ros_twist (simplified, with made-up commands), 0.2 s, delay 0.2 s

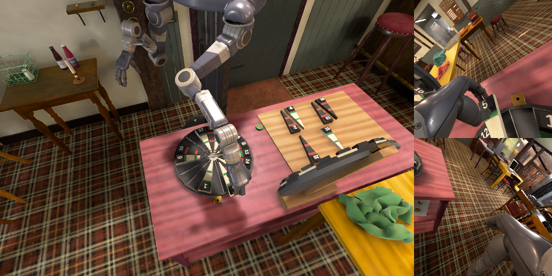R 335 -267 184, 0 0 -100, 100 0 0, 96, tips 15 -12 123, 21 106 124, 4 106 125, -13 107 122, -28 104 102. L 585 465 87, 2 3 -100, -58 -82 -4, 21, tips 15 -28 124, 24 -64 125, 6 -64 125, -10 -42 56, -22 -42 51. Base. Camera 904 545 887, -49 -31 -82, -50 87 -3

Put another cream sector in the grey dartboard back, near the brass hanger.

right_twist: {linear: {x: 0.000, y: 0.000, z: 0.000}, angular: {x: 0.00, y: 0.00, z: 0.00}}
right_gripper: {position: 0.096}
right_thumb: {thumb_x: 0.000, thumb_y: 0.000, thumb_z: 0.000}
right_index: {index_x: 0.000, index_y: 0.000, index_z: 0.000}
right_middle: {middle_x: 0.000, middle_y: 0.000, middle_z: 0.000}
right_ring: {ring_x: 0.000, ring_y: 0.000, ring_z: 0.000}
right_little: {little_x: 0.000, little_y: 0.000, little_z: 0.000}
left_twist: {linear: {x: 0.006, y: 0.001, z: -0.005}, angular: {x: 0.03, y: 0.00, z: 0.01}}
left_gripper: {position: 0.006}
left_thumb: {thumb_x: 0.000, thumb_y: 0.000, thumb_z: 0.000}
left_index: {index_x: 0.000, index_y: 0.000, index_z: 0.000}
left_middle: {middle_x: 0.000, middle_y: 0.000, middle_z: 0.000}
left_ring: {ring_x: 0.000, ring_y: 0.000, ring_z: 0.000}
left_little: {little_x: 0.000, little_y: 0.000, little_z: 0.000}
cmd_vel: {linear: {x: 0.000, y: 0.000}, angular: {z: 0.00}}
